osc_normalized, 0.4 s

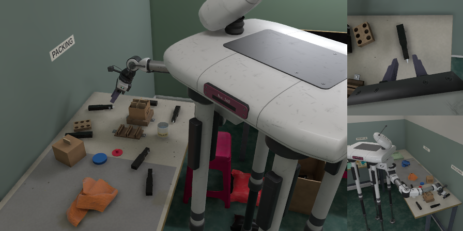R 874 72 63, 30 47 -83, 84 -55 -1, 38. Base. Camera -415 649 915, 66 -49 -57, -60 -80 -2

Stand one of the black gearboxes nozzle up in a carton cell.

[0.005, 0.003, -0.016, 0.005, -0.011, 0.005, 0.31, 0.000, 0.000, 0.000]
